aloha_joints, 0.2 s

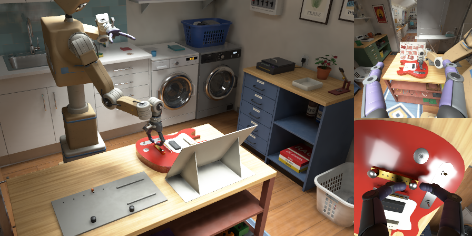R joints 20 13 57 72 -72 -100 -96, 310 -518 62, 0 0 -100, -34 94 0, 26, tips 0 -21 130, 0 21 131. L joints 66 24 -44 139 -57 -21 -165, 295 -60 524, 21 -95 -21, -98 -21 0, 126, tips 0 75 146, 0 -74 147. Torso joints 685. Base. Camera -260 -1880 979, 40 79 -46, 90 -44 3
[1.148, 0.424, -0.766, 2.426, -1.001, -0.372, -2.878, 1.00, 0.000, 0.075, 0.146, 0.000, -0.074, 0.147, 0.346, 0.221, 0.990, 1.261, -1.255, -1.752, -1.668, 0.20, 0.000, -0.021, 0.130, 0.000, 0.021, 0.131, 0.685, 0.000, 0.000, 0.000]

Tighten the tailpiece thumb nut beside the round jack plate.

[1.148, 0.424, -0.766, 2.425, -1.001, -0.372, -2.878, 1.00, 0.000, 0.075, 0.146, 0.000, -0.074, 0.147, 0.346, 0.221, 0.990, 1.261, -1.253, -1.751, -1.667, 0.19, 0.000, -0.018, 0.130, 0.000, 0.018, 0.131, 0.685, 0.000, 0.000, 0.000]
